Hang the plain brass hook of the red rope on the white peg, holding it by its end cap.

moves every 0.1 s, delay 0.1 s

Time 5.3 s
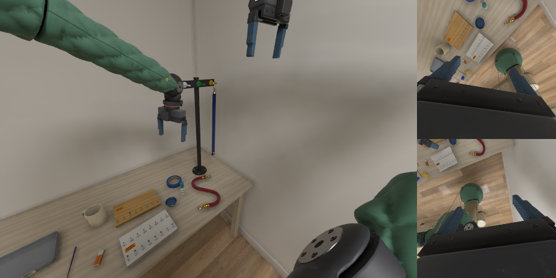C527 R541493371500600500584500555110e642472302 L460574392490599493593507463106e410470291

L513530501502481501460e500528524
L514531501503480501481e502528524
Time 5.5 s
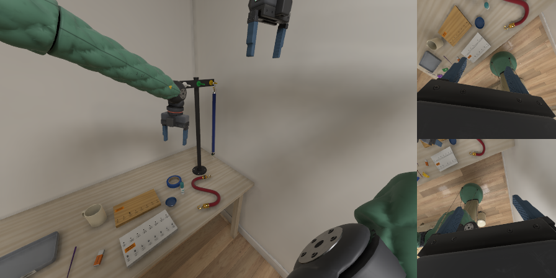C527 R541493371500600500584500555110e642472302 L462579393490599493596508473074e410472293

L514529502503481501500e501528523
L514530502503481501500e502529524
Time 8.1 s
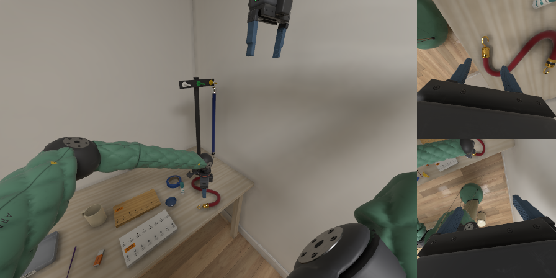C527 R541493371500600500584500555110e642472302 L494667400499600499499501600065e409553326

L503525500501485499500
L502518499501489499500e505525501
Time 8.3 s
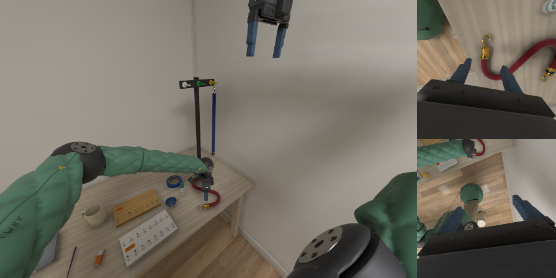C527 R541493371500600500584500555110e642472302 L496673400499600499486500599065e411557326

L500508499501494499500e501521500
hold
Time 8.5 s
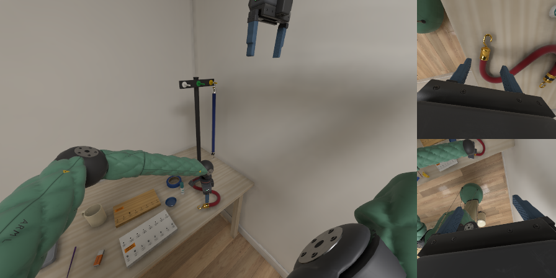C527 R541493371500600500584500555110e641472302 L496676401500600500479500598065e411561327

hold
L500498499
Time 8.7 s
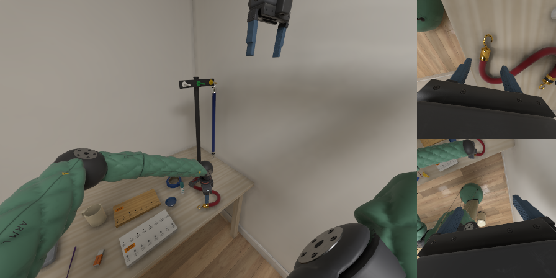C527 R541493371500600500584500555110e641472302 L496677401500600500478500598065e410562326

hold
hold
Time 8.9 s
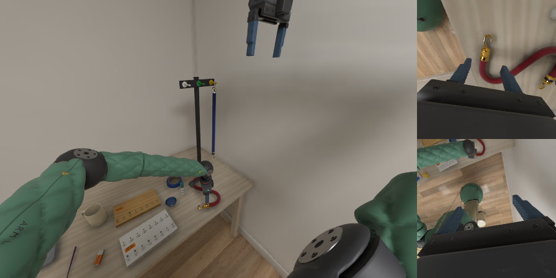C527 R541493371500600500584500555110e642472302 L496677401500600500479500598065e410562326

hold
L499497498
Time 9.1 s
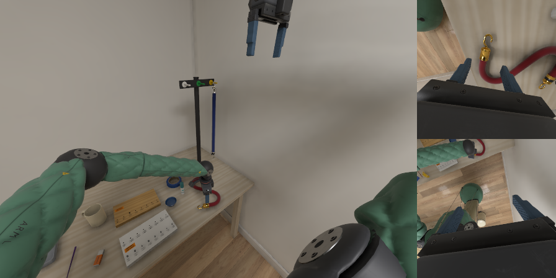C527 R541493371500600500584500555110e641472302 L496677401500600500479500598065e410562326

hold
hold
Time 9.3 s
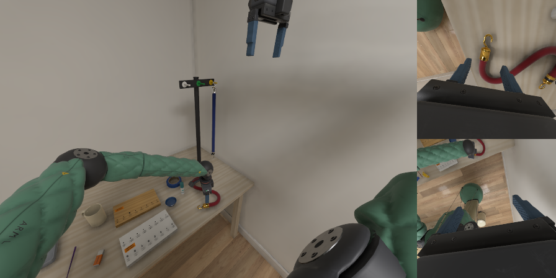C527 R541493371500600500584500555110e641472302 L496676401500600500479500598065e410562326

L500498498
hold
L500499498
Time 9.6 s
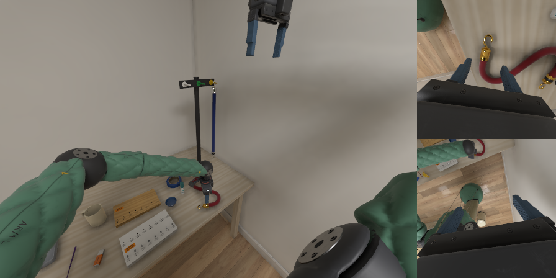C527 R541493371500600500584500555110e641472302 L496676400500600500479500598065e410562326

L500504498
L500511497500499500500
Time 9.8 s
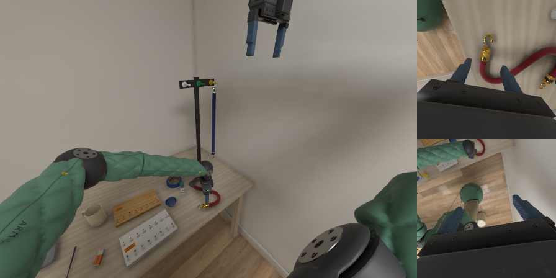C527 R541493371500600500584500555110e641472302 L496676400500600500479500598065e410562326

L501521496500498501500e504535499
L501530496e505544498
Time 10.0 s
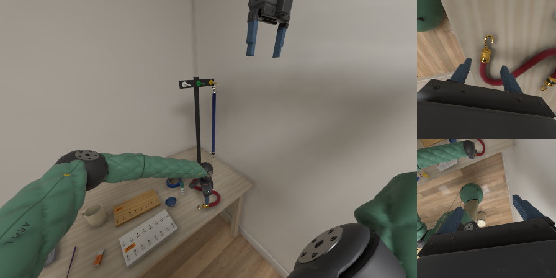C527 R541493371500600500584500555110e641472302 L496680400500600500478500598065e411564327

L500535496500499500500e509541499
L500530499e508537497
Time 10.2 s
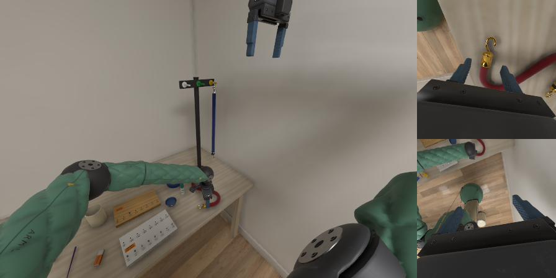C527 R541493371500600500584500555110e641472302 L496687399500600500477500597065e410572326

L500522499e505535496
L500513498e505528497
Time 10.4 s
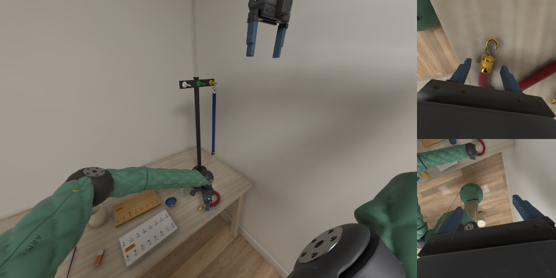C527 R541493371500600500584500555110e641472302 L496694399500600500477500597065e411578325

L499504499e504516498
hold
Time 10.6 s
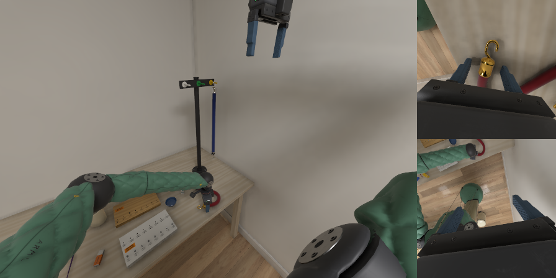C527 R541493371500600500584500555110e641472302 L496696399500600500477500597065e411583324

L500499499
L501498499500500500460
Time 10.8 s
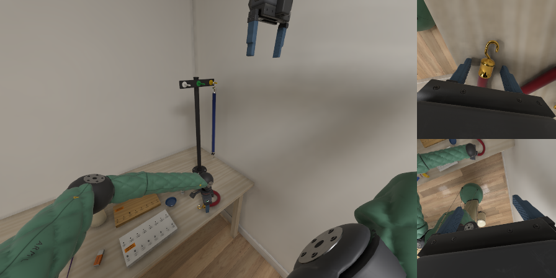C527 R541493371500600500584500555110e641472302 L496696399500600500477500597065e410584324

L500498498500500500460
L500498498500500500460
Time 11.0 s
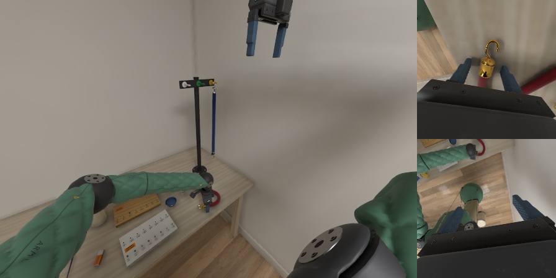C527 R541493371500600500584500555110e641472302 L496696399500600500477500597055e411584324

L499498499501500500460
L500498499500500500467
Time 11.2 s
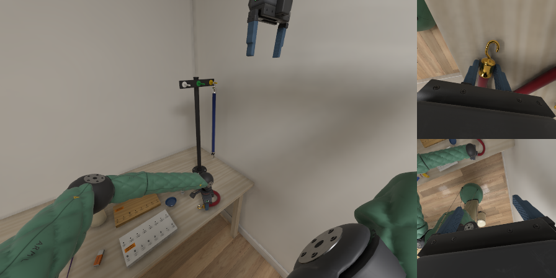C527 R541493371500600500584500555110e641472302 L496696399500600500477500597028e410584324

hold
L500499499500500500500
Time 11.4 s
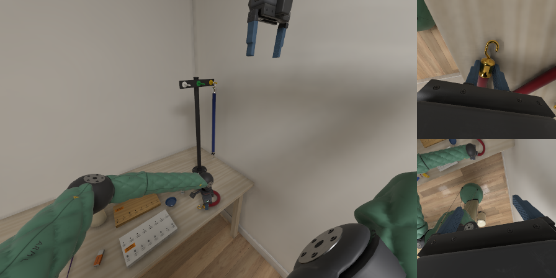C527 R541493371500600500584500555110e641472302 L496696399500600500477500597028e410584324

hold
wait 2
L500493499
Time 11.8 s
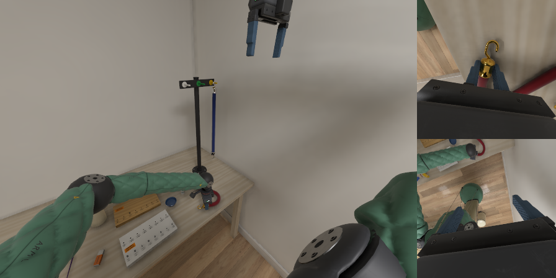C527 R541493371500600500584500555110e641472302 L496696400500600500477500597028e410584324

L500485499
L499471501501501501500
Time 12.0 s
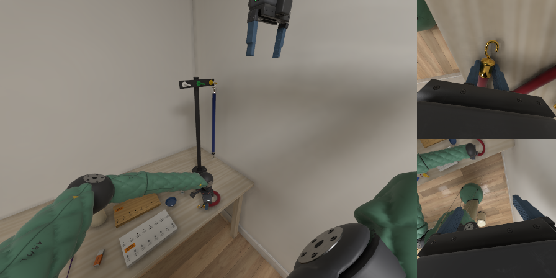C527 R541493371500600500584500555110e641472302 L496695399500600500477500597028e410584324

L498460504503502502500
L497451510506506505500
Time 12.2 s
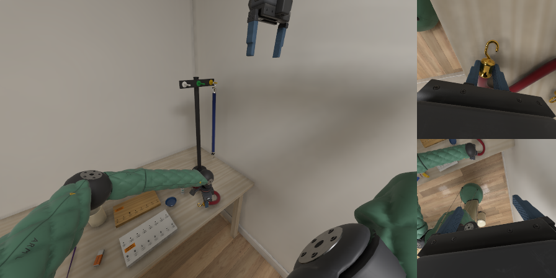C527 R541493371500600500584500555110e641472302 L496686400499600502478498598028e409577325

L496451514509509509500
L495450518511511511500
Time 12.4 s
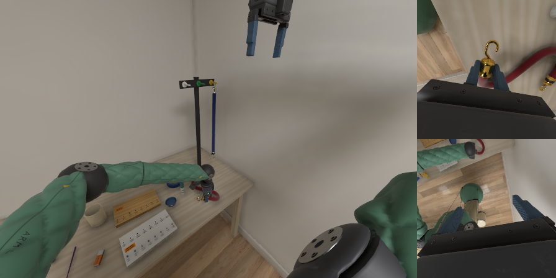C527 R541493371500600500584500555110e642472302 L495679402495600506482493598028e409573325

L494452520511511512500e513471505
L493454522511511513500e510482503
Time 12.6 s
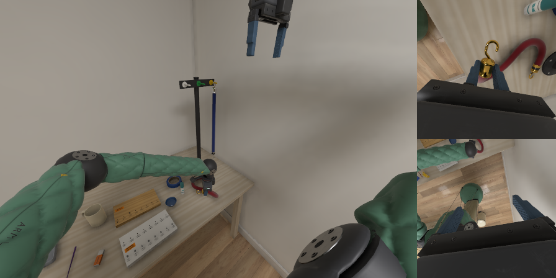C527 R541493371500600500584500555110e642472302 L494669407488598515491484598028e410564326

L492455522511511513500e507491502
L492454523511511513500e508489502
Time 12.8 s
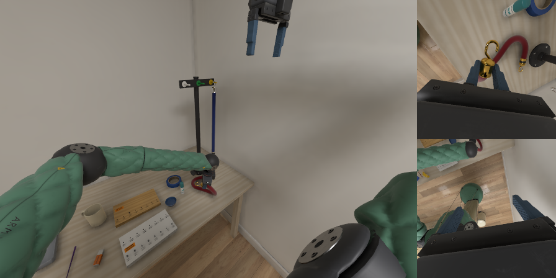C527 R541493371500600500584500555110e641472302 L493660412480595523501476597028e411559327

L492455522510511514500e514482503
L494453523510511515500e515483503
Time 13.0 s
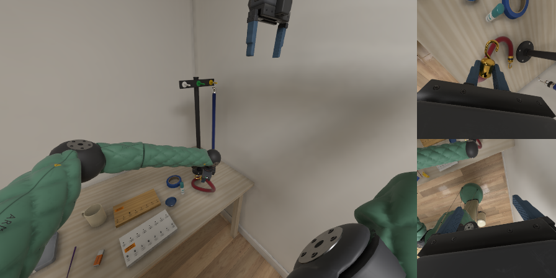C527 R541493371500600500584500555110e641472302 L491651416474591532511470595028e411556326

L494453522510511516500e512489502
L494454521509510516500
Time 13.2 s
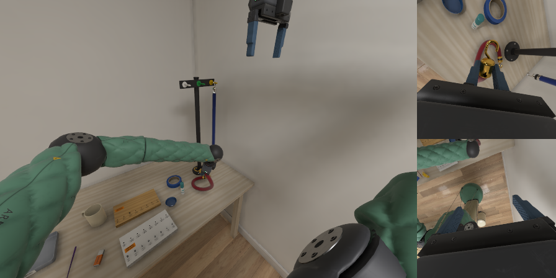C527 R541494371500600500584500555110e642472302 L490642422467585540522465591028e413551327

L494454521508509516500
L494452520508509516500e513487501
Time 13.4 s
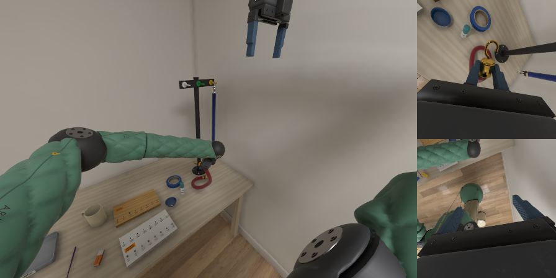C527 R541493371500600500584500555110e641472302 L489633426461579548532463587028e415547327

L493451519508509517500e512490501
L493452517508508517500e517483501
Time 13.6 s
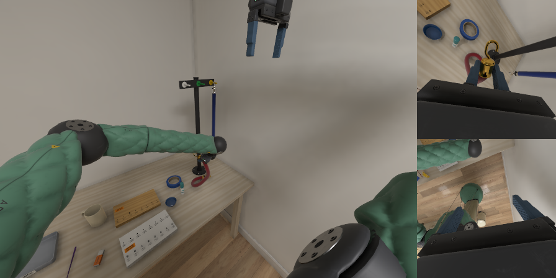C527 R541493371500600500584500555110e641472302 L487623431456571555542463583028e417542327

L494450517508507517500
L495450515507507518500
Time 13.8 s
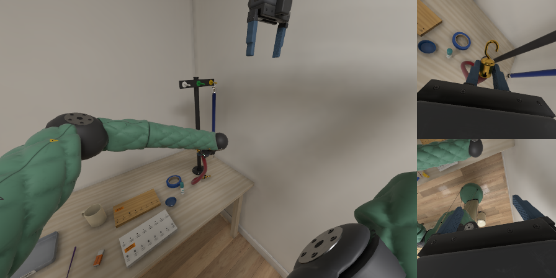C527 R541493371500600500584500555110e641472302 L486614435451562561551464578028e419537326

L495451513507506518500
L495452512506506517500e514489500
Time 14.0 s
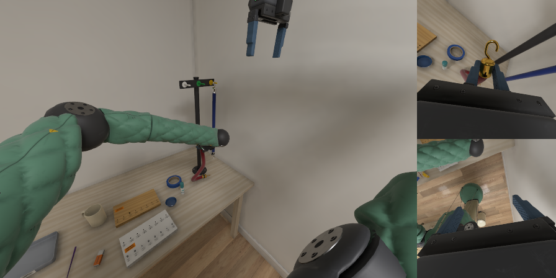C527 R541493371500600500584500555110e641472302 L485604438447553566559468574028e422531326

L496454511506505516500e510495500
L495458509505504515500
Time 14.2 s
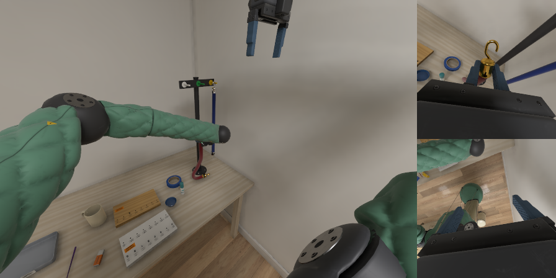C527 R541493371500600500584500555110e641472302 L484595441444544570566472570028e424526325

L496458508505503515500
L497459506505503515500e516488499
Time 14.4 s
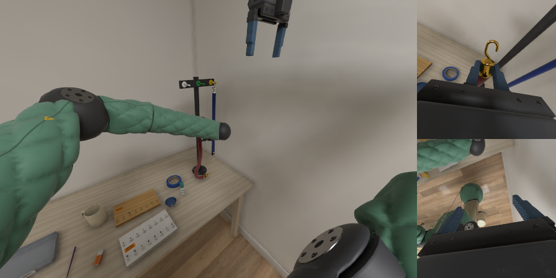C527 R541493371500600500584500555110e641472302 L483586443441535573570477567028e425523324

L498459505505503515500e509498501
L498460504505502515500e509499501
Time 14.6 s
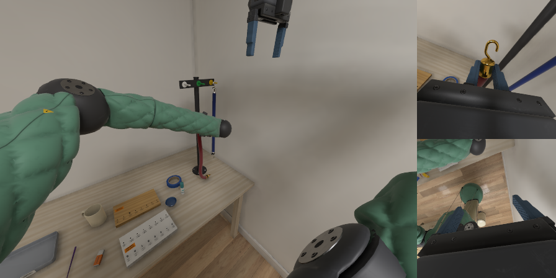C527 R541493371500600500584500555110e641472302 L483578445440526576574483565028e428519323

L497460504505501515500e508501501
L497458504505501514500e507501501
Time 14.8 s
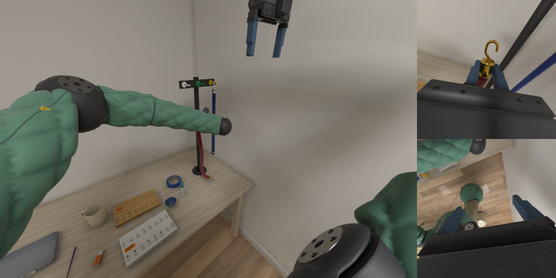C527 R541493371500600500584500555110e641472302 L483568446438515577577490563028e428516323

L497459503504501513500e508497500
L497459502503501511500e508495500
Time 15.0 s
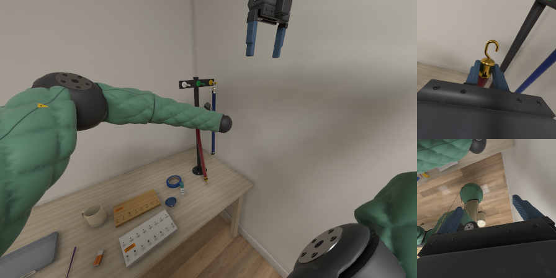C527 R540493371500600500584500555110e641472302 L482562447438509578578494563028e428516322

L498460501503500508500e507495499
L498461501502500505500e506496499
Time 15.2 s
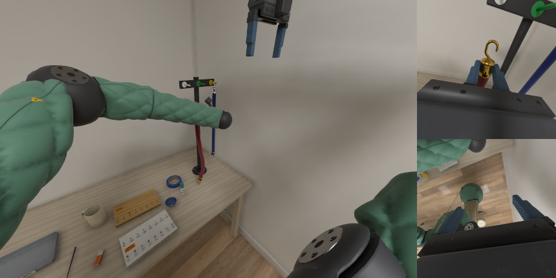C527 R541493370500600500584500555110e641472302 L482555448438503578578499562028e428513321

L499463500e507493498
L498470500
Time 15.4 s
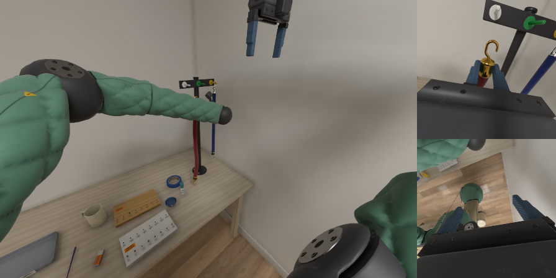C527 R541493370500600500584500555110e641472302 L482547449438500578578500562028e428510320

L499480499
L499489499
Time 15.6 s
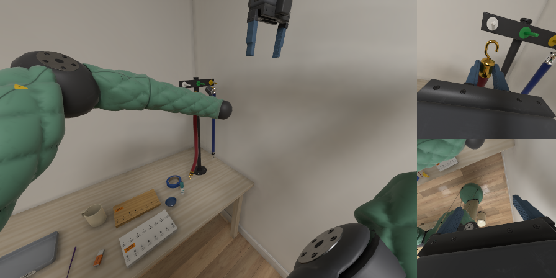C527 R541493371500600500584500555110e641472302 L481542449438500578578500562028e428507319

L500495498
hold
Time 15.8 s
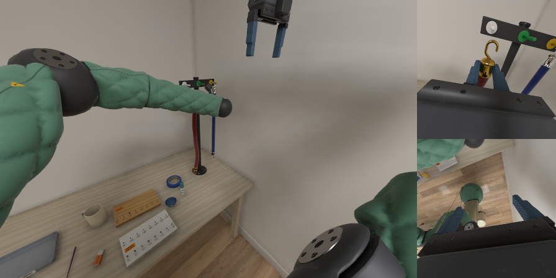C527 R541493371500600500584500555110e641472302 L481540449438500578578500562028e428506319

hold
hold
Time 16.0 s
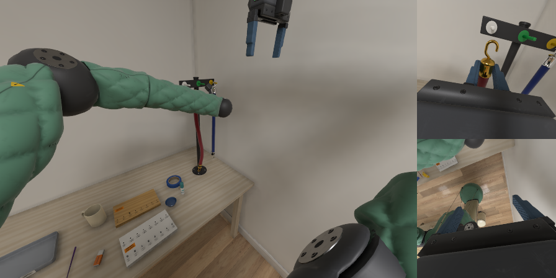C527 R541493371500600500584500555110e641472302 L481540449438500578578500562028e428506319

hold
L499497497
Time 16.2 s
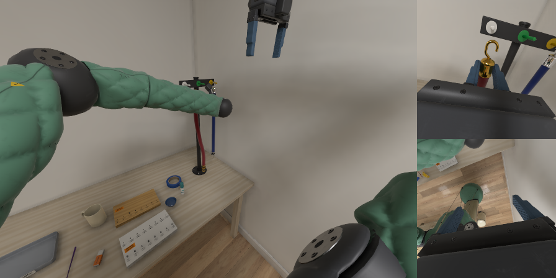C527 R541493371500600500584500555110e641472302 L481540449438500578578500562028e428506319

L499497497
L499497497
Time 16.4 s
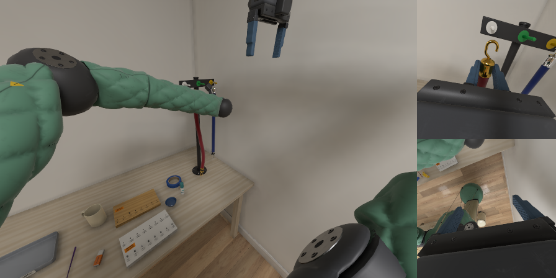C527 R541493371500600500584500555110e641472302 L481540449438500578578500562028e428506319

hold
hold
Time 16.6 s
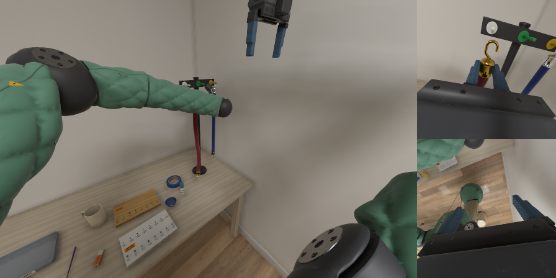C527 R541493371500600500584500555110e641472302 L481540449438500578578500562028e428506319

hold
hold
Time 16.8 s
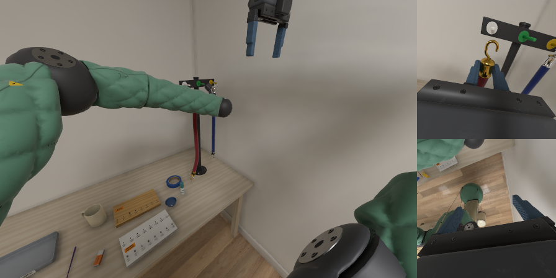C527 R541493371500600500584500555110e641472302 L481540449438500578578500562028e428506319

L498494500
L496489502
